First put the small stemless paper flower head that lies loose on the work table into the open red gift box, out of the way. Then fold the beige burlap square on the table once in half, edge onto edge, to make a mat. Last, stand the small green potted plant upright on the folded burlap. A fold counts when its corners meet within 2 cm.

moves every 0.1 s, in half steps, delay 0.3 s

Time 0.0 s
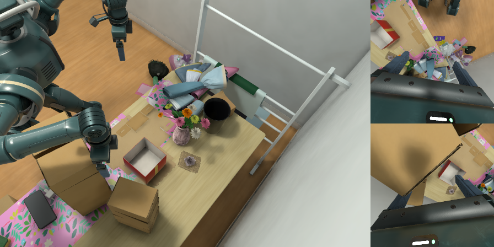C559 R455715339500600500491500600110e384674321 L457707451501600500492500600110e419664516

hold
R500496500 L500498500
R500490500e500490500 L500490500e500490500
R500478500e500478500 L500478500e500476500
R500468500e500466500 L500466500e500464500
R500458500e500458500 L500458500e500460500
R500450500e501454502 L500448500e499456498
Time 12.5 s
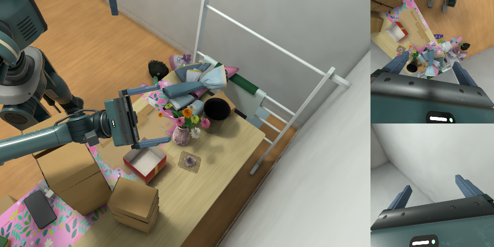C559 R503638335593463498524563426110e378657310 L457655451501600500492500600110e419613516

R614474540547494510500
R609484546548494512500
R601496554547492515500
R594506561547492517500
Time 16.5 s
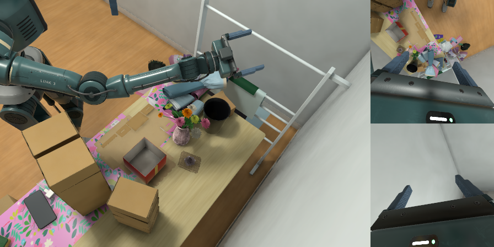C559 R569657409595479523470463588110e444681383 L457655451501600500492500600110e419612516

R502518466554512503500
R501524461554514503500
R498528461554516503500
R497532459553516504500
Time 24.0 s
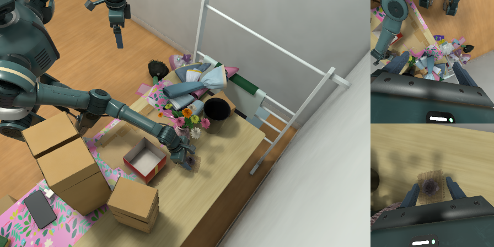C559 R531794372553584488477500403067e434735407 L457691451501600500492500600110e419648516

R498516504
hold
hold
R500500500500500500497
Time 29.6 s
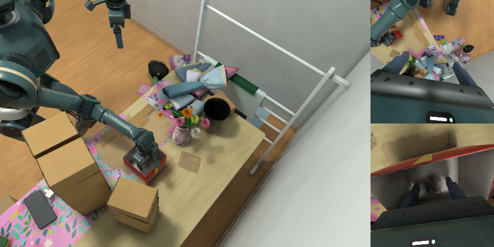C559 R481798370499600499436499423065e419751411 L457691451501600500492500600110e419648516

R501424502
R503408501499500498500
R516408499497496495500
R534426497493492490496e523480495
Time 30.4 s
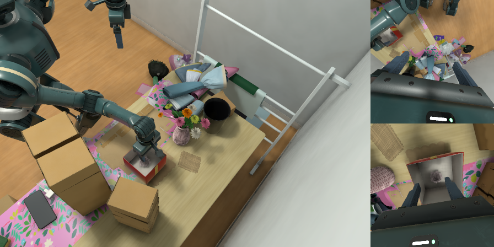C559 R485774370506600496439500421061e424744413 L457691451501600500492500600110e419648516

R588532496485480469500
R587542498486480467497
R589550502486482467500
R590552506486484467500
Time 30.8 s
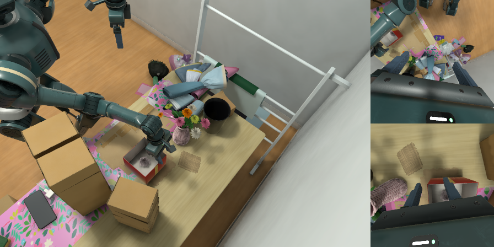C559 R503776368527595487451502413054e426744410 L457691451501600500492500600110e419648516

R586554511486484467500
R580554513487486468500
R563544512489488476500
R543530508491492482500
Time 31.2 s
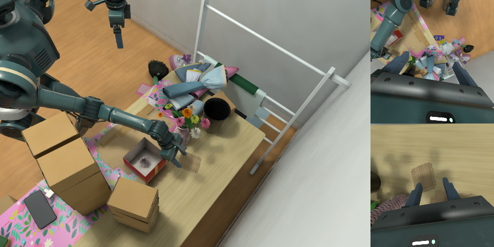C559 R522786369550585482463502407051e425746406 L457691451501600500492500600110e419648516

R522516505
hold
hold
hold
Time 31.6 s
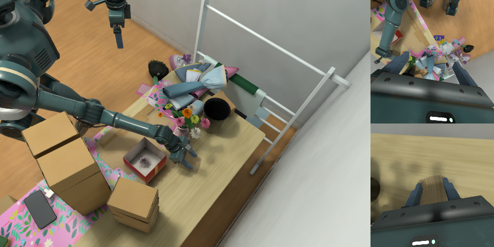C559 R534794371563575480470500404051e427747401 L457691451501600500492500600110e419648516

R500516507500500504500
R501528513504500509500
R501532513504500509500
R500528507
R500522504
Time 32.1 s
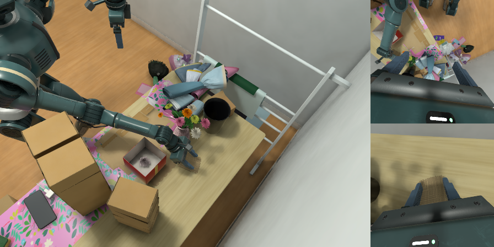C559 R534796372563575480471499404051e427746401 L457691451501600500492500600110e419648516

R500514500501500502500
R500512500
R500514500
R497516499
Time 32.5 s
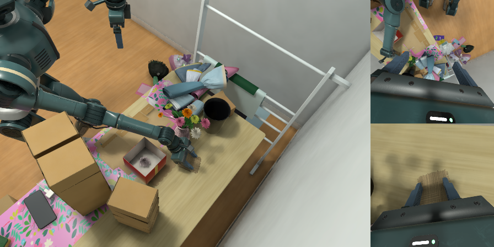C559 R534802374560578481471500404051e429744398 L457691451501600500492500600110e419648516

hold
R496516500
hold
hold
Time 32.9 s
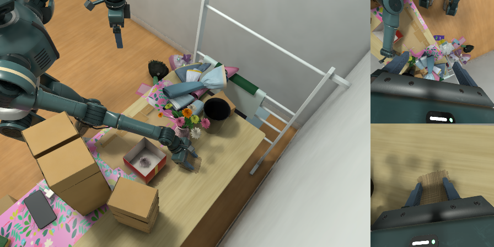C559 R535802373560578482470500404051e430743397 L456691451501600500492500600110e419648516

R496516500499500503493
R496516500499500503490
R496516500499500503490
R493516500500498504494
hold
R493516500500500504490
R493516500499500503490
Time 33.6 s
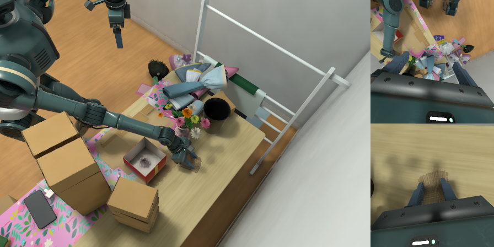C559 R535802373560578481470500405042e430744398 L456691451501600500492500600110e419648516

R494516502
hold
R494516502500500504492
hold
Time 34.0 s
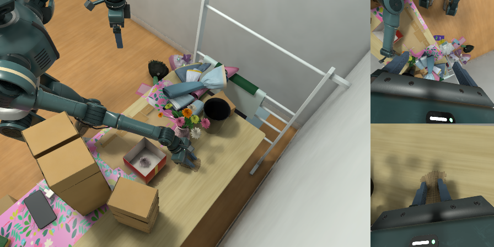C559 R535802373560578482471500404028e430744398 L456691451501600500492500600110e419648516

hold
R493516500
R493516500502500503491
hold
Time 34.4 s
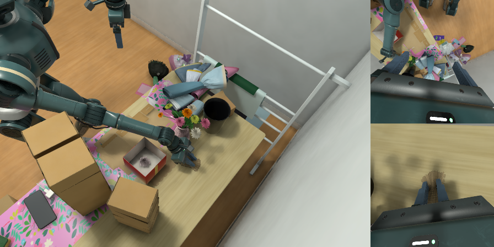C559 R535802374560577482471500404021e429744398 L456691451501600500492500600110e419648516

R494516502
hold
R494516502500500504495
hold
R492516503
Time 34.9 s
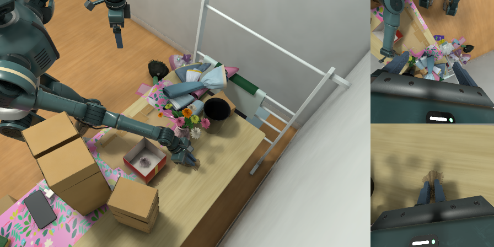C559 R534802373561577482471501404012e429744398 L456691451501600500492500600110e419648516

hold
hold
hold
hold
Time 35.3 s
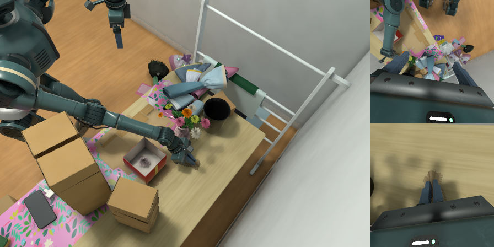C559 R534802374560578482471500404006e429744398 L456691451501600500492500600110e419648516

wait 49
Re495508489
Re494512483
R493516500500500504495e493512478
Re494510475
Re494508475
